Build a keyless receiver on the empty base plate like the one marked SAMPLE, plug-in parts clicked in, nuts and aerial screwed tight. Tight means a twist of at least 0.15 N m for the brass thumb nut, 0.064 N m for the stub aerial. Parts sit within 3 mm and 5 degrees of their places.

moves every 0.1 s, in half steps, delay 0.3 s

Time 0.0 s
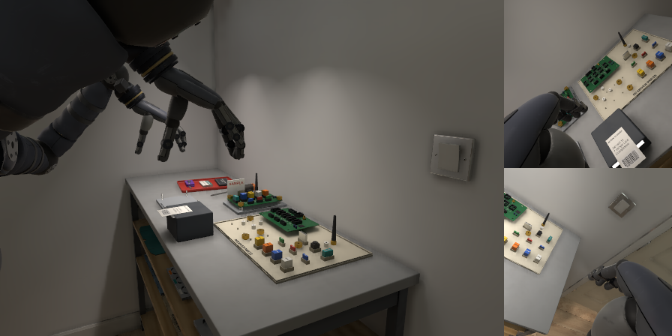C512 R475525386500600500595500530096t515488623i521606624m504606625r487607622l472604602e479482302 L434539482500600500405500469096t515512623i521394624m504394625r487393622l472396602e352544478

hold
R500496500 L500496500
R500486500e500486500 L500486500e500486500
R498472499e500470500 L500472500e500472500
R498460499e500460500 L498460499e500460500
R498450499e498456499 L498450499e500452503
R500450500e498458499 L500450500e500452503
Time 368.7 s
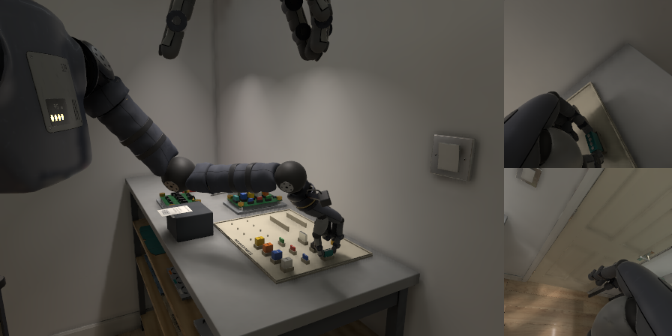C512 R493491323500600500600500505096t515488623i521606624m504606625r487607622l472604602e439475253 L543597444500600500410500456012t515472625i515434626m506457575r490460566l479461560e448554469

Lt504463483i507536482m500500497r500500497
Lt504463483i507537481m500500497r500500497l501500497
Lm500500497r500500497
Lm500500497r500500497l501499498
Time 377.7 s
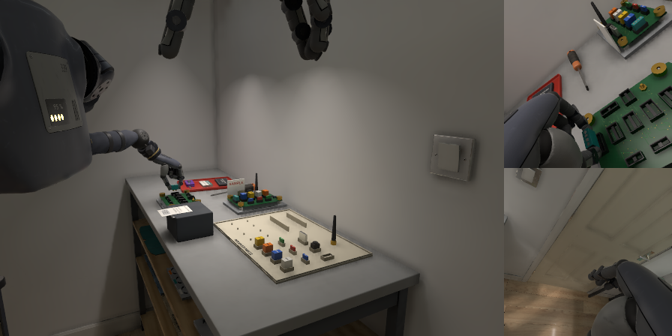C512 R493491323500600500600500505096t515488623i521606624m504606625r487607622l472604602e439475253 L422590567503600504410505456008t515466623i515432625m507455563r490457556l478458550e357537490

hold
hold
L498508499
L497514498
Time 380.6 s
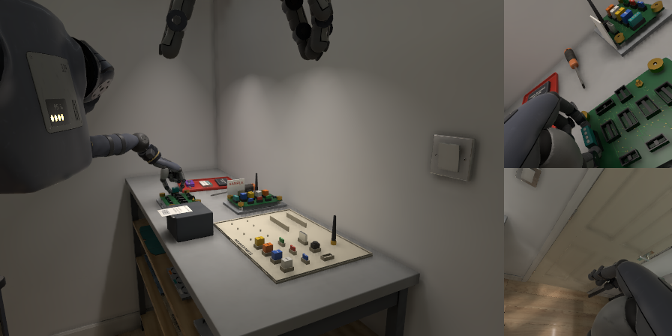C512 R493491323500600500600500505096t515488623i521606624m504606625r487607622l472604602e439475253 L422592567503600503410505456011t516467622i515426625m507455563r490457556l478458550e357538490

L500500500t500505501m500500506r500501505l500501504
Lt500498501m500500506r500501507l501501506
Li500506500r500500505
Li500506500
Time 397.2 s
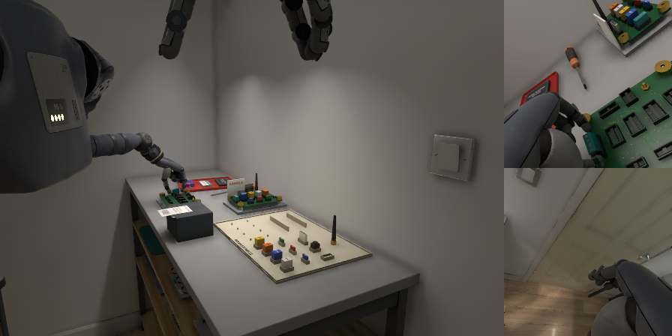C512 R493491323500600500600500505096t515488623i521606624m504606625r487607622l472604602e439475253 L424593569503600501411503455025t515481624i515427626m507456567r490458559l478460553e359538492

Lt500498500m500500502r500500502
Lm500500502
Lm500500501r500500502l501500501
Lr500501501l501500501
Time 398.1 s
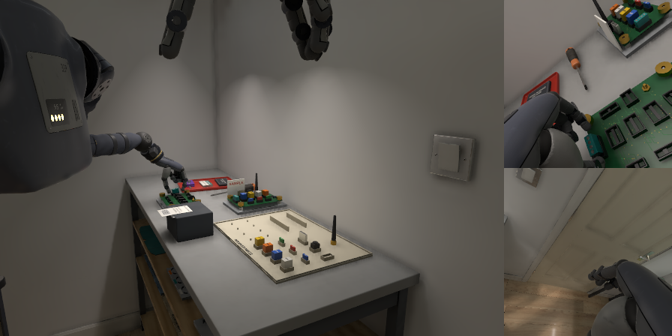C512 R493491323500600500600500505096t515488623i521606624m504606625r487607622l472604602e439475253 L424591569504600501411504455023t515480624i515426625m506457574r490460566l479461559e359537492

hold
hold
hold
hold
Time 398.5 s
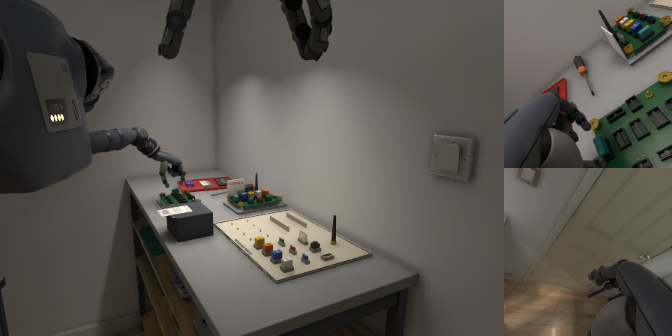C512 R493491323500600500600500505096t515488623i521606624m504606625r487607622l472604602e439475253 L423586568508600504411509455023t515480624i515426625m506457574r490460566l479461559e356537490

hold
L497506498505502494500
L496516499508504489500
L496520499
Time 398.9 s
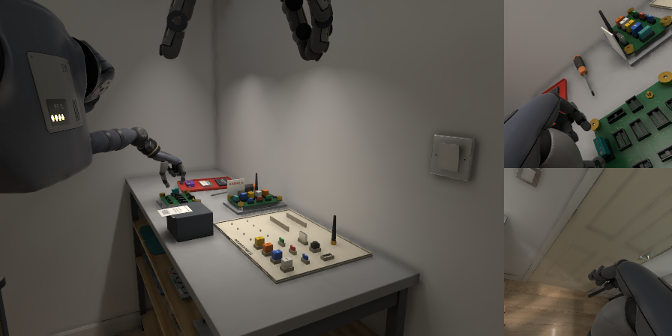C512 R493491323500600500600500505096t515488623i521606624m504606625r487607622l472604602e439475253 L423586568508600503411509455023t515480624i515426625m506457574r490460566l479461559e356537490

L500518500
hold
L500504500
Lt500497500i500503500
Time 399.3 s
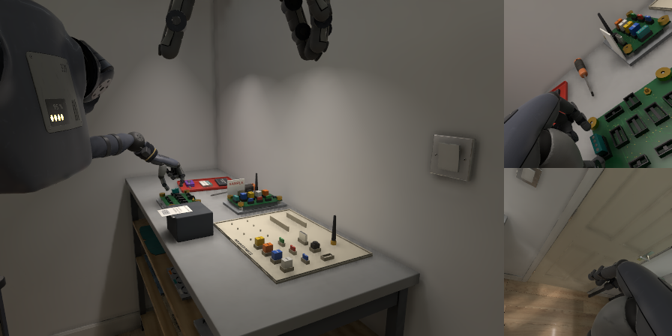C512 R493491323500600500600500505096t515488623i521606624m504606625r487607622l472604602e439475253 L423589568513599507411515457023t515480624i515426625m506457574r490460566l479461559e357540487

Lt500496500
Lt500496500i500504500
Lt500496500i500503500
Lt500497500i500503500
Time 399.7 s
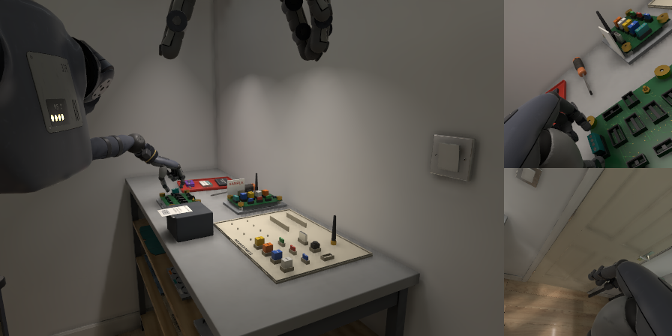C512 R493491323500600500600500505096t515488623i521606624m504606625r487607622l472604602e439475253 L423590568513599507411515457021t515478624i515427625m506457574r490460566l479461559e357540487

Lt500497500i500503500
Lt500497500i500503500
Lt500496500i500503500
Li500503500
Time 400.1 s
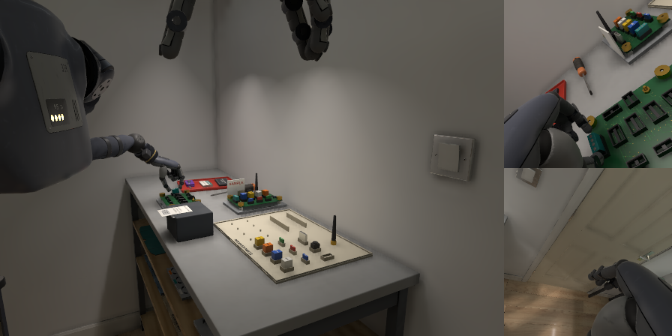C512 R493491323500600500600500505096t515488623i521606624m504606625r487607622l472604602e439475253 L423590568513599507411515457015t515474624i515431625m506457574r490460566l479461559e357540487

Lt500501500i500499500
Lt501492498i501508498m500500499r500500499l500499499
Lt501482495i502517495m500500497r500500497l501500498
Lt502475491i503524491l501499497
Li503522492m500500497r500500497
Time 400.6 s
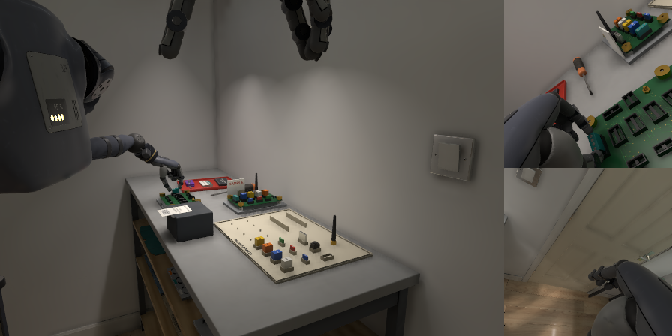C512 R493491323500600500600500505096t515488623i521606624m504606625r487607622l472604602e439475253 L423590568513599507411515457012t515472624i515433625m506457574r490460566l479461559e357540487

Lt502476491i504523492m500500497r500500497l501500497
Lt503479492i503519493m500500497r500500497l500500498
Lm500500497r500500497l500500498
L500502503i503517494m500500497r500500497l500500498
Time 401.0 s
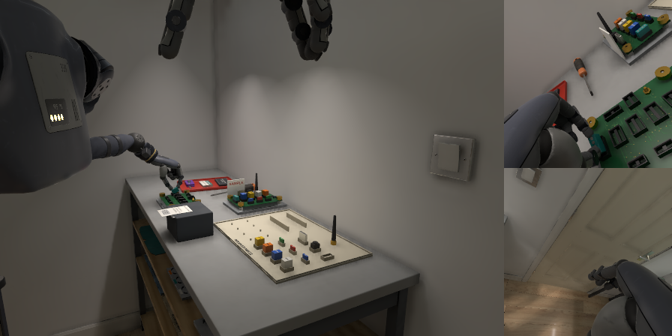C512 R493491322500600500600500505096t515488623i521606624m504606625r487607622l472604602e439475253 L423589568513599507411515457004t514467623i516439623m506457570r490460562l479460556e357540487

hold
Lt505477491i503516494m500500497r500499498l500499498
hold
L500500500
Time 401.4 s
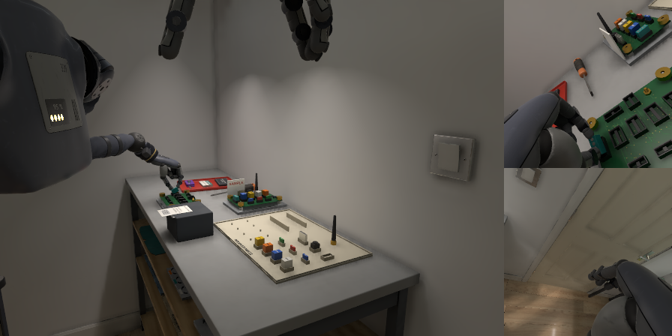C512 R493491323500600500600500505096t515488623i521606624m504606625r487607622l472604602e439475253 L423589568513599507411515457004t514467624i516441624m507456566r491460559l479460553e357540487

Lm500499498r499499499l500499499
hold
hold
Lt505478491i502515494m500499500r500499499
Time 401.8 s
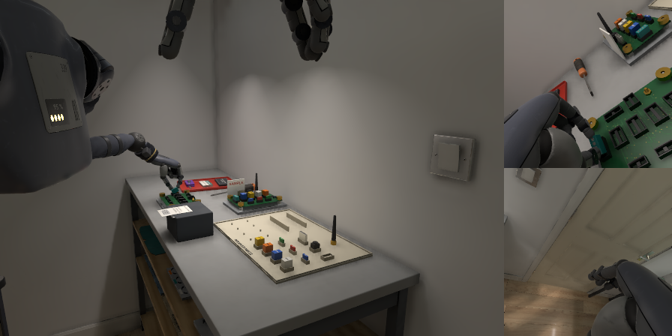C512 R493491323500600500600500505096t515488623i521606624m504606625r487607622l472604602e439475253 L423589568513599507411514457004t514467624i517440624m507456564r490459557l479459552e357540487

Lt502489497i501507498
Lt500501500i500499500m500501500r500501500
Lt500502500i500499500m500501500r500501501
Lt500503500i500498500
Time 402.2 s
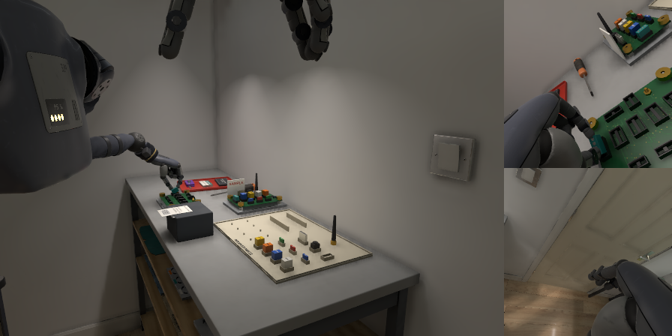C512 R493491323500600500600500505096t515488623i521606624m504606625r487607622l472604602e439475253 L423589568513599507411514457005t514467624i517440624m507455563r490458556l478459551e357540487

Lt500504500i500497500
Lt500511500i499490501m500500503r500500502l500501502
Lt501512500i499490501m500501506r500501504l500501503
Lt501511501i499493501m500502507l501503504
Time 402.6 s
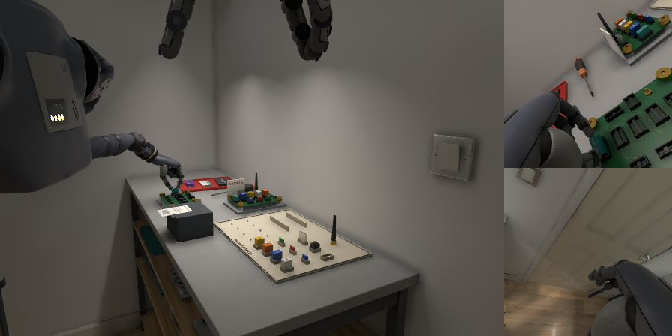C512 R493491323500600500600500505096t515488623i521606624m504606625r487607622l472604602e439475253 L423589568513599507411514457008t514470624i517437624m507456563r490459557l478459551e357540487

Lt500503501m500501507r500499504l501501505
Lt500499500i499499500m500499505r500499504
Lm500499504l500500503
L498496499r500500502
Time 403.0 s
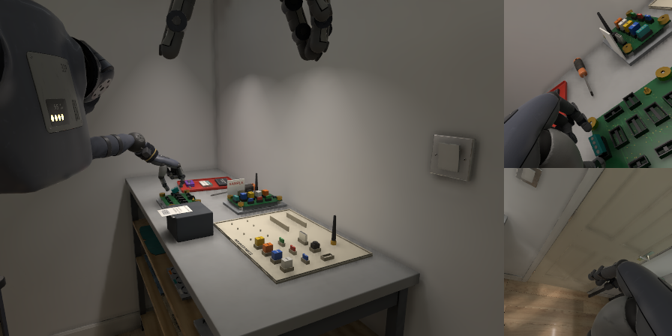C512 R493491323500600500600500505096t515488623i521606624m504606625r487607622l472604602e439475253 L423589568513599507411514457024t515482624i516428625m507458569r490460561l479461555e357540487

Lr500500502l500500502
hold
Lr500501501
hold
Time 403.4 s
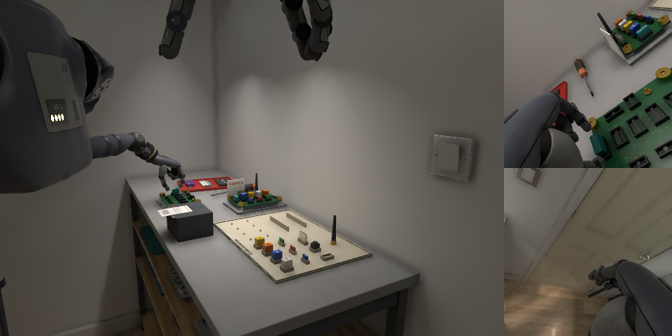C512 R493491323500600500600500505096t515488623i521606624m504606625r487607622l472604602e439475253 L423588568513599507411514457023t515480624i515427625m507457574r490459566l479461560e357540487

hold
L500502500501502498500
L502506501502504497500
L502512501
L500516500
L500512500502500501500
hold
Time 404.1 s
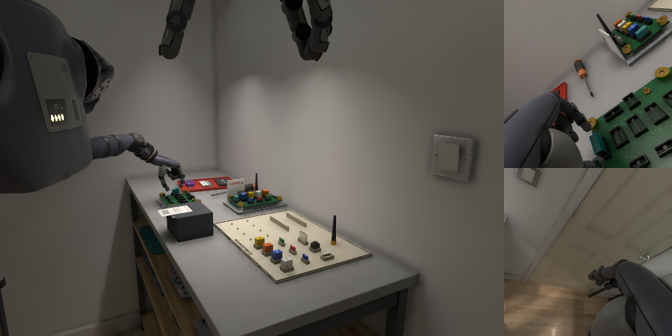C512 R493491323500600500600500505096t515488623i521606624m504606625r487607622l472604602e439475253 L423589568514599508410516459023t515480624i515427625m507457574r490460566l479461560e357541487

L500500500
hold
Lt500496500i500504500
hold
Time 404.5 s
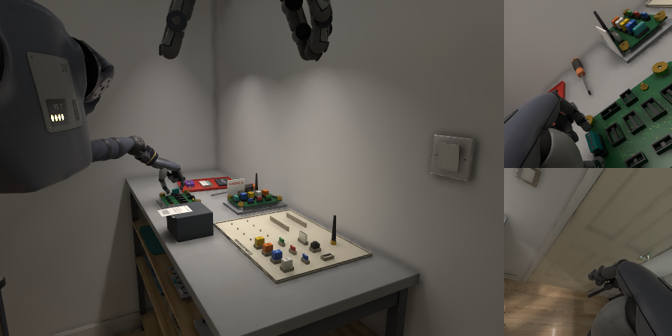C512 R493491323500600500600500505096t515488623i521606624m504606625r487607622l472604602e439475253 L423592568514599508410516459023t515480624i515427625m507457574r490460566l479461560e358541487

hold
Lt500497500i500504500
hold
Lt500497500i500504500
Lt500497500i500504500
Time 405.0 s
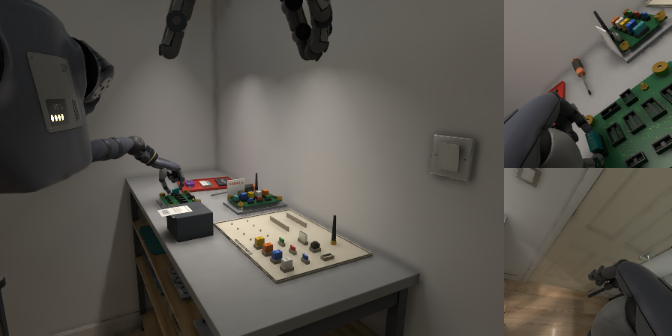C512 R493491323500600500600500505096t515488623i521606624m504606625r487607622l472604602e439475253 L423592568514599508410516459017t515476624i515431625m507457574r490460566l479461560e358541487

Li500504500
Lt500501500i500501500
Lt502479493i504521492m500500498r500499498l500500498
Lt505459481i508539479m500500497r500500497
